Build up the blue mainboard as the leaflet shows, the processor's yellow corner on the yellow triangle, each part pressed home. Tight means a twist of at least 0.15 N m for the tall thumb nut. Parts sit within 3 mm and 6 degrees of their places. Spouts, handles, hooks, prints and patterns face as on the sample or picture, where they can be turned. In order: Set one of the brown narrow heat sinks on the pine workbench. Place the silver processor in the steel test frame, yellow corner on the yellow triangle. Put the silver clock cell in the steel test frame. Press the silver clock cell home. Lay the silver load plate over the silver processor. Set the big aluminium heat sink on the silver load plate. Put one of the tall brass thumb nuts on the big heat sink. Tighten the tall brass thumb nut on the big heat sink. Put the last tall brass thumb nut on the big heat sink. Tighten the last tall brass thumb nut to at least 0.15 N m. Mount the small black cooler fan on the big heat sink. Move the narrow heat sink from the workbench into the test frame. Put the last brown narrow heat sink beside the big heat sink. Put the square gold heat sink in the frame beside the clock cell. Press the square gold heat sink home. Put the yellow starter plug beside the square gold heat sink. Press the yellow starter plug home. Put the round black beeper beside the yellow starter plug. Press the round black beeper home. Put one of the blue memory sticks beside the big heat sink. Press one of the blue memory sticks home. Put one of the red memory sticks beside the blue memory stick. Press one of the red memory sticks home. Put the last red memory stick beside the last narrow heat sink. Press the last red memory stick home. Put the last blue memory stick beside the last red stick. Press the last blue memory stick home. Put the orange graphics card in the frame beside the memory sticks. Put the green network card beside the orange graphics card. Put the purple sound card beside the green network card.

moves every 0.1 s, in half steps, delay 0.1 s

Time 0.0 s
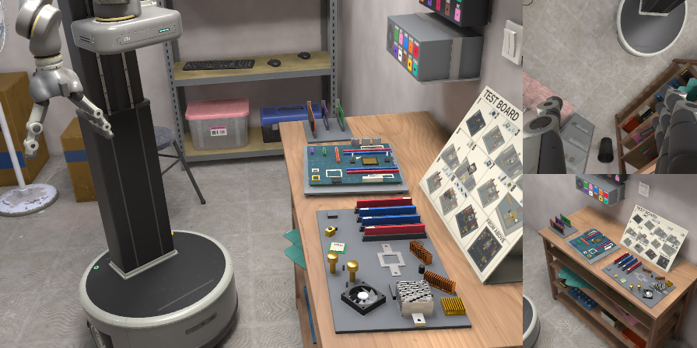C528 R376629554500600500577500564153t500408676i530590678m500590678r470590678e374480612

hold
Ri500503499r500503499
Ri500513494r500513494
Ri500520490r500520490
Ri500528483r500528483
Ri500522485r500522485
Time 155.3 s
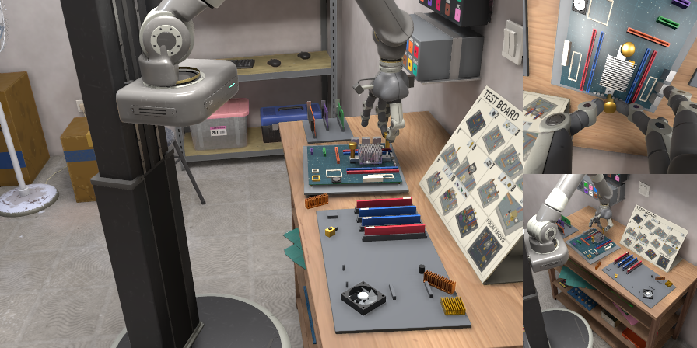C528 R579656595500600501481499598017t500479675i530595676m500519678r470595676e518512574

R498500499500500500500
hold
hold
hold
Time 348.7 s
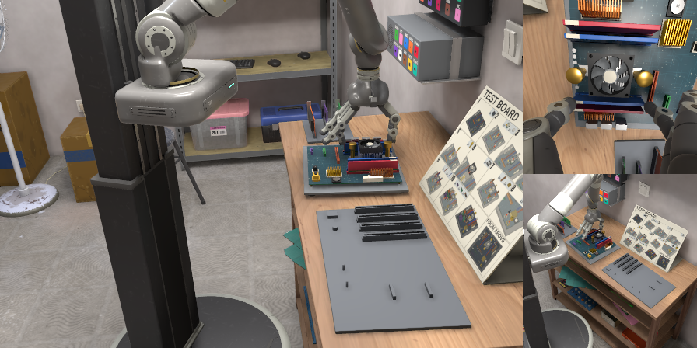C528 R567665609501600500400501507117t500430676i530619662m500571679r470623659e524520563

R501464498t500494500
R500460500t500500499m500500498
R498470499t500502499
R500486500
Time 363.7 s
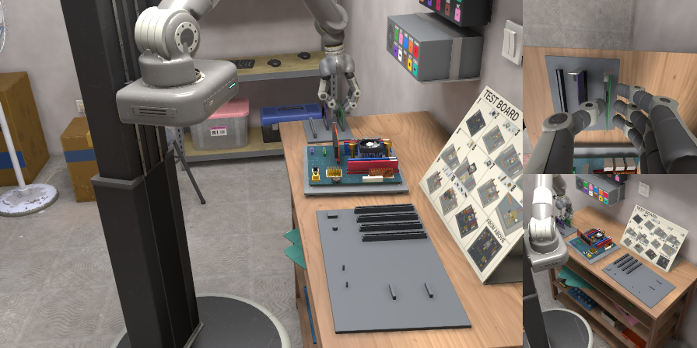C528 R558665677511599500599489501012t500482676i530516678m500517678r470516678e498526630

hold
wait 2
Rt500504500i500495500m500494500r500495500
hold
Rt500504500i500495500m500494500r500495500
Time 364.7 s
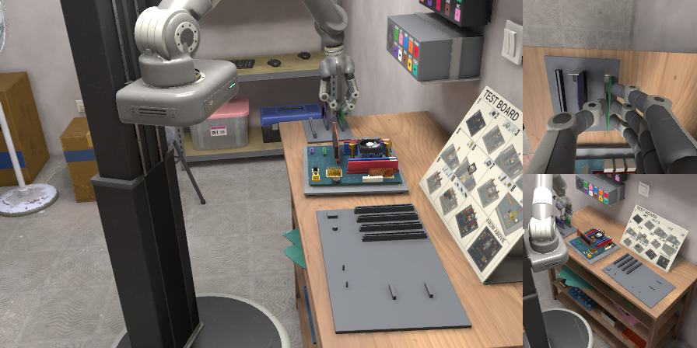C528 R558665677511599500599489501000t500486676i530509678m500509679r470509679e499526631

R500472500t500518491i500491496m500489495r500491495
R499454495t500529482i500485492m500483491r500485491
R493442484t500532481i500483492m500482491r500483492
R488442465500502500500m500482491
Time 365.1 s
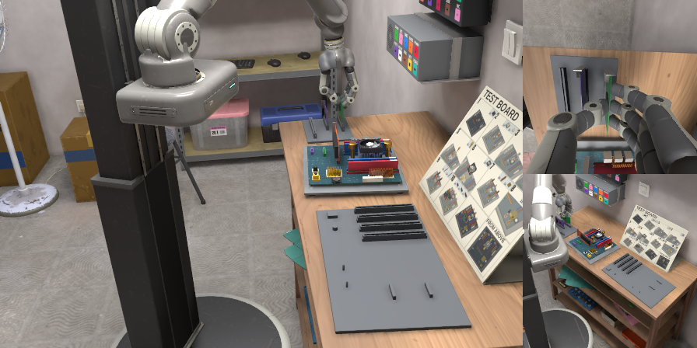C528 R558656676511599501599489501000t500489674i530508677m500507678r470507677e496520627

R484448446i500483492
R478456428500502500500
R472462415500504500500
R467466408498504499500
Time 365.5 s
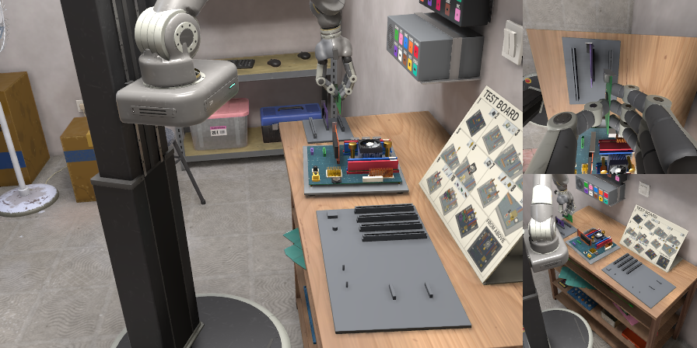C528 R553646660512599501599488499000t500489674i530508677m500507678r470507677e491506617

R467468403498504499500
R467470403500504500500
R469470404500504500500
R469472404497504501500
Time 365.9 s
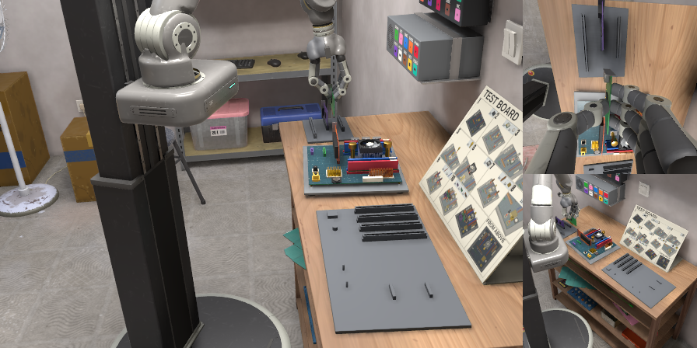C528 R546640642513599501599487497000t500489674i530508677m500507678r470507677e485497608

R467476403497504501500
R468496409
R474528419500504500500
R481558442
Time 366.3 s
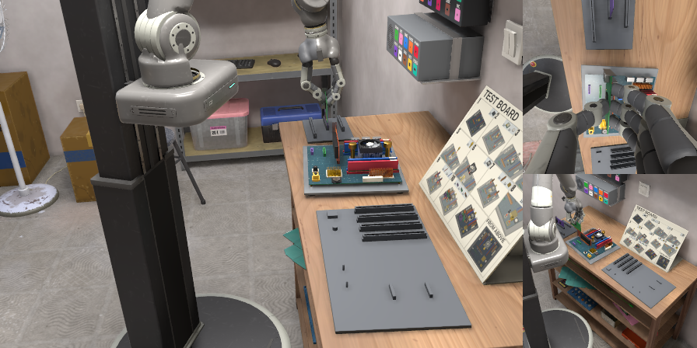C528 R539637621514599500599486494000t500489674i530508677m500507678r470507677e479488596

R489578468497502501500
R495576485
R499558495
R499534497
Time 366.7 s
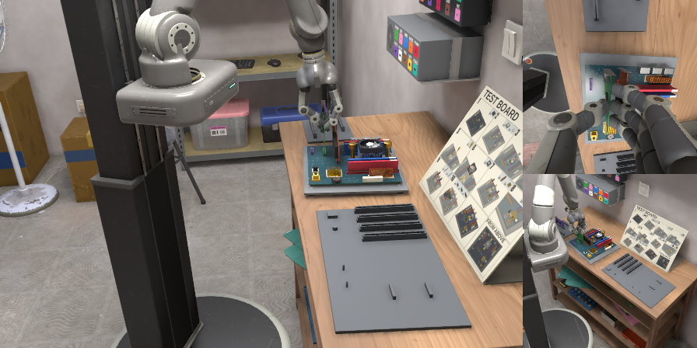C528 R537653614513599499599487493000t500489674i530508677m500507678r470507677e488494599

hold
hold
hold
R500500500
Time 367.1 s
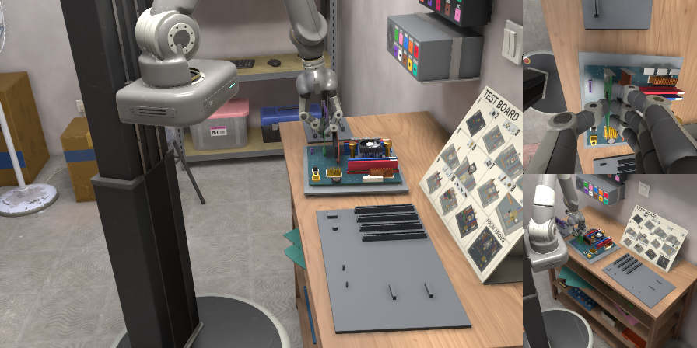C528 R537656614513599499599487493000t500489674i530508677m500507678r470507677e491497601

R500504500t500532480i500482491m500481490r500483492
R500512500501498498500
R502514501501496498500
R500512500
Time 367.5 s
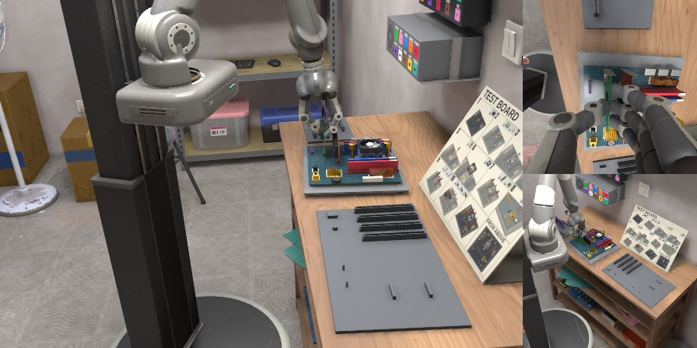C528 R537658614514599500599486494000t500489674i530507677m500507678r470507677e492498601

R500512500
R497514501
R497516501
R497520501
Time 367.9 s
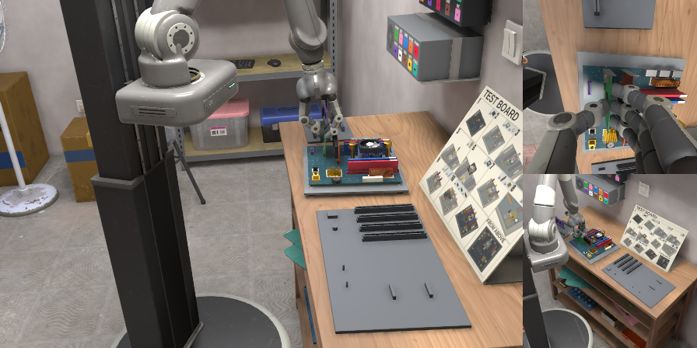C528 R537659614514599500599486494000t500489674i530507677m500507677r470507677e494499602

R497524501t500532480r500482491
R497526501
R497528501
hold
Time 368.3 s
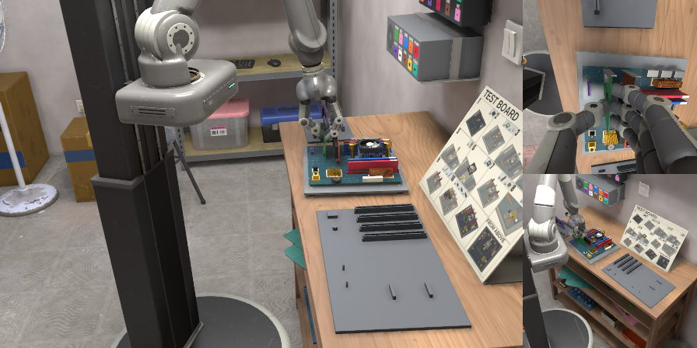C528 R537661614515599500599485494000t500490674i530508677m500507677r470507677e495500603

hold
R497512501t500517492i500491496m500490496r500490496
R497502501t500499500i500499500m500499500r500499500
R497502501t500499500i500501500m500501500r500501500
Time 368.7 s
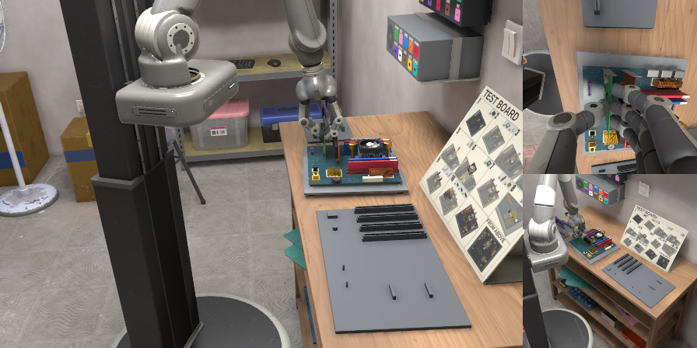C528 R537660614515599500599485494000t500489674i530508677m500508677r470508677e494500603

Rt500498500i500502500m500502500r500502500
R499502502
hold
Rr500501500
R500498500m500501500
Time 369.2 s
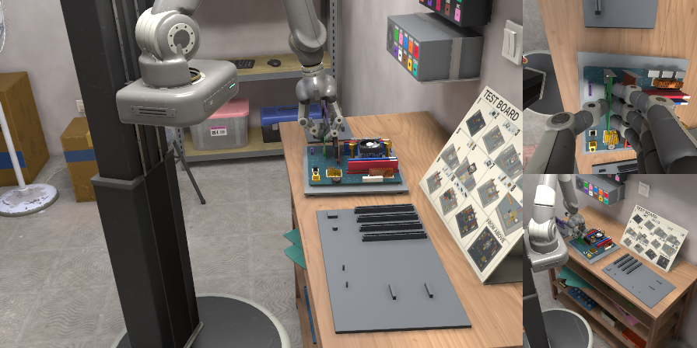C528 R537661614514599500599486494000t500487674i530511677m500510678r470510677e494500603

R500482500t500500499
R500464500
R498456499t500500499
R498460499t500499500i500502500m500503500r500502500
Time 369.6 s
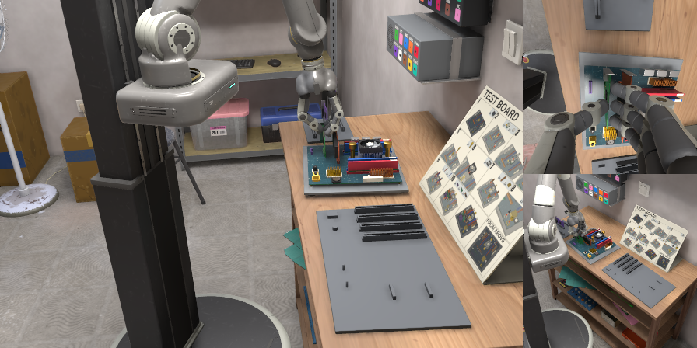C528 R537654614514599500599486495001t500487673i530511677m500511678r470511677e490495600

R500476500t500498501i500503500r500503500
Rt500498502i500503501r500503501
Rt500498502
Rt500498502i500502501m500501501r500502501
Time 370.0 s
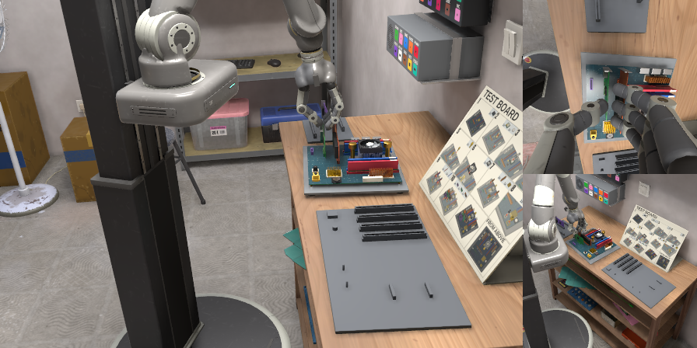C528 R537651614514599500599486494005t500485675i530513678m500513678r470513678e487493598

R502498501t500497501i500503500m500503500r500503500
R503486511
R503476525m500502500
R506478548500498500500
R511488572
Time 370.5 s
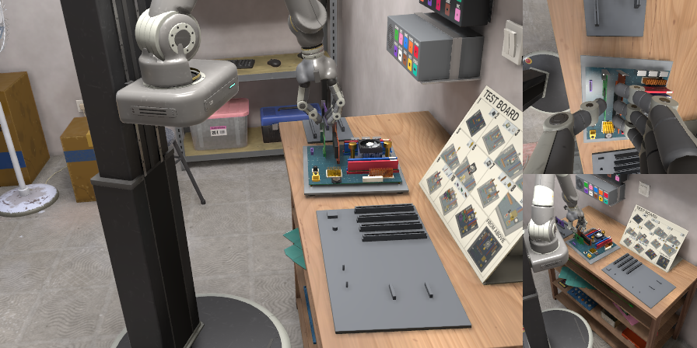C528 R537648617514599500599486495011t500482676i530516678m500516678r470516678e485492598

R515498588499498502500
R513504594499496502500
R514506597502496501500
R513508599502496501500
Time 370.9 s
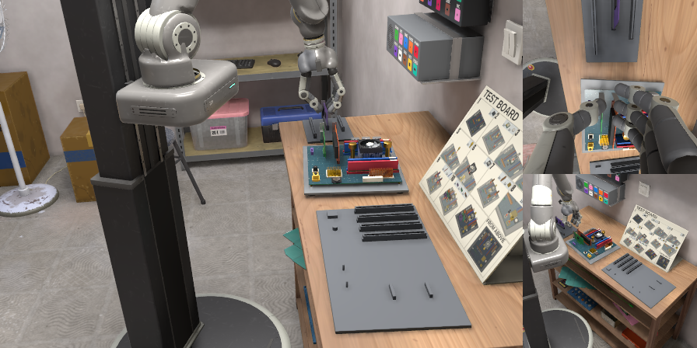C528 R540647635513599499599487497011t500482676i530516678m500516678r470516678e484496607

R513508599
R514508597500498500500
R513508594500496500500
R514510593502496501500
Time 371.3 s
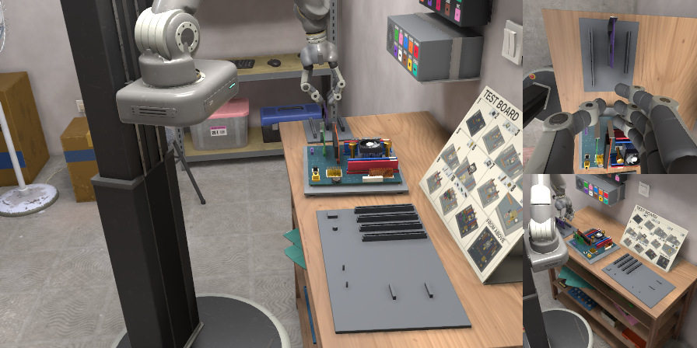C528 R543649657512599500599488499011t500482676i530516678m500516678r470516678e486504618

R513514587
R511518574502498501500
R506522548
R504526521
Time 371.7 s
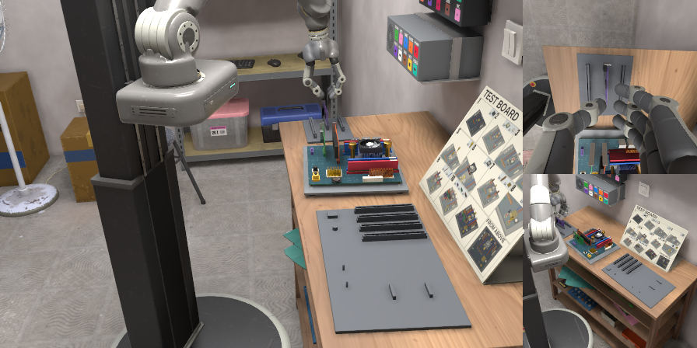C528 R546652677511599500599489501011t500482676i530516678m500516678r470516678e488513628

R501516503
hold
R500498500
R500500500
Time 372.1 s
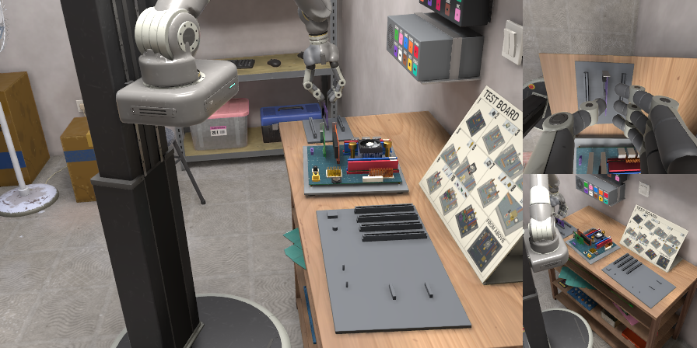C528 R546655679511599500599489501011t500482676i530516678m500516678r470516678e489516630

R500504500
R498514499
R498526499498500499500
R498536499
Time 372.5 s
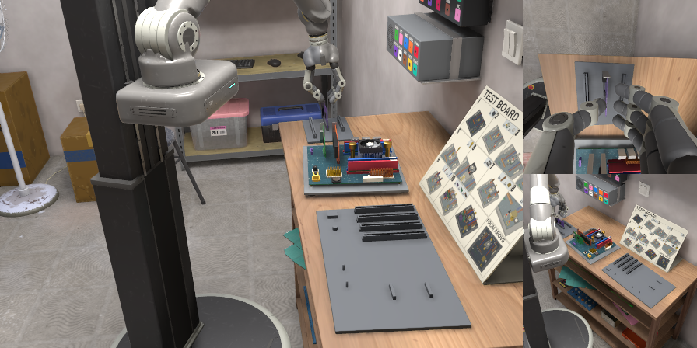C528 R546657680511599501599489501011t500482676i530516678m500516678r470516678e490517630

R500538500
R501530498
R499518497
R498508499
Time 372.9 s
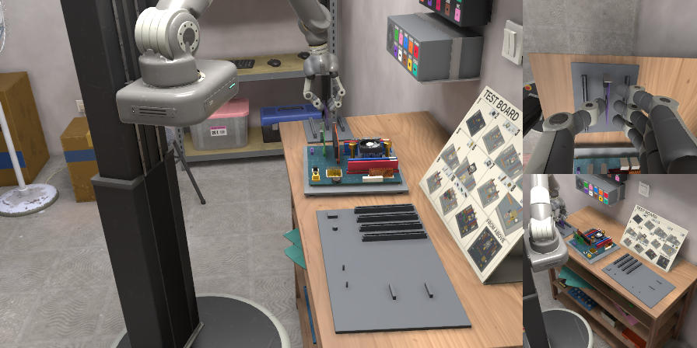C528 R546665679512599500599488501011t500482676i530516678m500516678r470516678e491522633

hold
hold
hold
Rt500505500i500495500m500495500r500495500
hold
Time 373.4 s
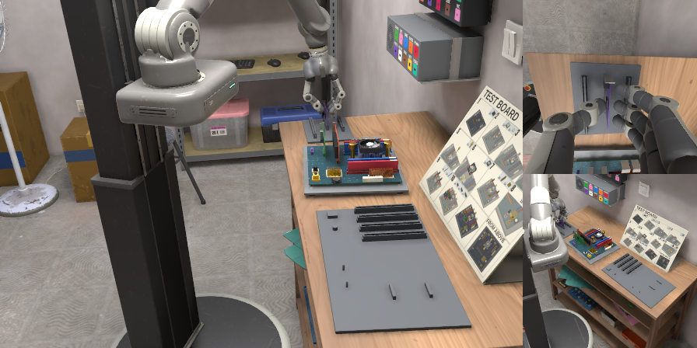C528 R546666679512599500599488501010t500482676i530516678m500516678r470516678e491523634

Rt500505500i500495500m500495500r500495500
Rt500505500i500495500m500495500r500495500
Rt500505500i500495500m500495500r500495500
Rt500503498i500499499m500499499r500499499
